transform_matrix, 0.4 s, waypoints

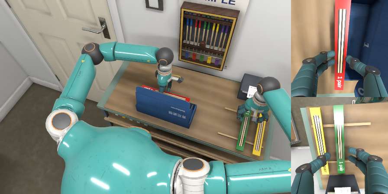R 446 -388 935, -1 0 -100, 0 100 0, 43, tips 0 -31 146, 12 30 147, -12 29 147. L 447 4 948, -5 1 -100, -100 1 5, 25, tips 0 23 145, 12 -18 146, -12 -18 146. Base. Camera -128 -234 1855, 48 29 -83, 39 -92 -9
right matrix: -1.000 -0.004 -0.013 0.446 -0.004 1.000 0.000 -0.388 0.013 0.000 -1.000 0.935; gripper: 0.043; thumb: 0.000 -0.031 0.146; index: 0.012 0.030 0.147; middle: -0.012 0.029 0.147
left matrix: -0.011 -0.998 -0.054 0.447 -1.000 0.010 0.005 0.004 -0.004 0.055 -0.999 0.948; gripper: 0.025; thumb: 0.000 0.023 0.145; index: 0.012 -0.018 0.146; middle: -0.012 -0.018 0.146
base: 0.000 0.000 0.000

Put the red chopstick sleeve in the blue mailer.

right matrix: -1.000 -0.005 -0.013 0.446 -0.005 1.000 0.001 -0.388 0.013 0.001 -1.000 0.934; gripper: 0.044; middle: -0.012 0.030 0.147
left matrix: -0.023 -0.996 -0.081 0.421 -1.000 0.023 0.006 -0.014 -0.004 0.081 -0.997 0.948; gripper: 0.010; thumb: 0.000 0.011 0.141; index: 0.012 -0.009 0.143; middle: -0.012 -0.009 0.144
